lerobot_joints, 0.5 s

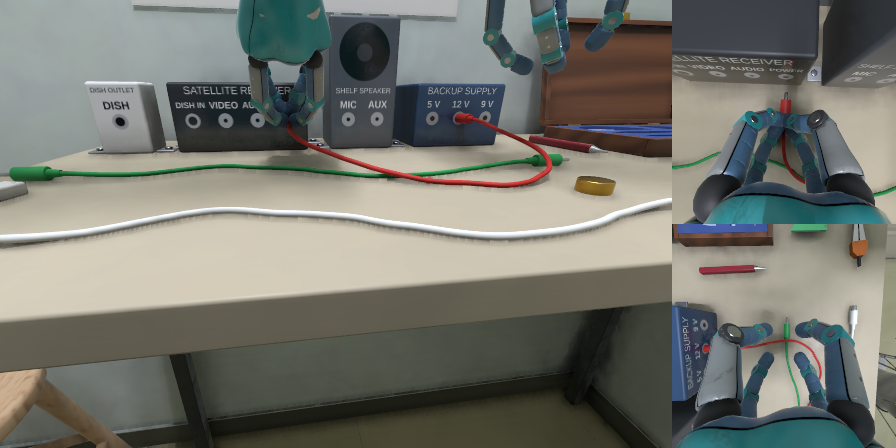R joints 135 50 -112 98 -69 93 102, 490 -229 110, 5 -46 -89, -76 57 -33, 38, tips 0 -26 123, 26 0 123, 0 26 123, -26 0 123. L joints 137 31 -114 99 -91 58 59, 546 31 51, 55 6 -83, 67 -62 40, 0, tips 0 5 120, 5 0 120, 0 -9 122, -10 0 122. Torso joints 211. Base. Head -3 23. Camera 174 -5 70, 92 -5 -39, -5 -100 0
{"right_j1.pos": 135.0, "right_j2.pos": 50.5, "right_j3.pos": -111.5, "right_j4.pos": 98.0, "right_j5.pos": -69.0, "right_j6.pos": 93.5, "right_j7.pos": 101.8, "right_grip.pos": 31, "right_thumb_x.pos": 0.0, "right_thumb_y.pos": -25.8, "right_thumb_z.pos": 123.0, "right_index_x.pos": 25.7, "right_index_y.pos": 0.0, "right_index_z.pos": 123.3, "right_middle_x.pos": 0.0, "right_middle_y.pos": 26.1, "right_middle_z.pos": 123.4, "right_ring_x.pos": -26.0, "right_ring_y.pos": 0.0, "right_ring_z.pos": 123.1, "left_j1.pos": 136.7, "left_j2.pos": 30.6, "left_j3.pos": -114.1, "left_j4.pos": 99.4, "left_j5.pos": -91.5, "left_j6.pos": 57.6, "left_j7.pos": 59.4, "left_grip.pos": 0, "left_thumb_x.pos": 0.0, "left_thumb_y.pos": 4.7, "left_thumb_z.pos": 119.7, "left_index_x.pos": 5.3, "left_index_y.pos": 0.0, "left_index_z.pos": 120.2, "left_middle_x.pos": 0.0, "left_middle_y.pos": -9.1, "left_middle_z.pos": 121.7, "left_ring_x.pos": -10.3, "left_ring_y.pos": 0.0, "left_ring_z.pos": 122.1, "t1.pos": 210.5, "forward.pos": 0.0, "left.pos": 0.0, "turn_left.pos": 0.0, "pan.pos": -2.9, "tilt.pos": 22.9}

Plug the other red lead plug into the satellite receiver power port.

{"right_j1.pos": 135.0, "right_j2.pos": 50.5, "right_j3.pos": -111.5, "right_j4.pos": 98.0, "right_j5.pos": -69.0, "right_j6.pos": 93.5, "right_j7.pos": 101.8, "right_grip.pos": 31, "right_thumb_x.pos": 0.0, "right_thumb_y.pos": -25.5, "right_thumb_z.pos": 123.1, "right_index_x.pos": 25.6, "right_index_y.pos": 0.0, "right_index_z.pos": 123.4, "right_middle_x.pos": 0.0, "right_middle_y.pos": 26.0, "right_middle_z.pos": 123.4, "right_ring_x.pos": -26.4, "right_ring_y.pos": 0.0, "right_ring_z.pos": 123.3, "left_j1.pos": 136.1, "left_j2.pos": 30.0, "left_j3.pos": -114.3, "left_j4.pos": 97.0, "left_j5.pos": -90.9, "left_j6.pos": 58.4, "left_j7.pos": 59.2, "left_grip.pos": 0, "left_thumb_x.pos": 0.0, "left_thumb_y.pos": -9.4, "left_thumb_z.pos": 109.5, "left_index_x.pos": -18.1, "left_index_y.pos": 0.0, "left_index_z.pos": 101.8, "left_middle_x.pos": 0.0, "left_middle_y.pos": 17.8, "left_middle_z.pos": 100.6, "left_ring_x.pos": 17.1, "left_ring_y.pos": 0.0, "left_ring_z.pos": 101.0, "t1.pos": 210.5, "forward.pos": 0.1, "left.pos": 0.0, "turn_left.pos": 0.0, "pan.pos": -3.0, "tilt.pos": 22.8}
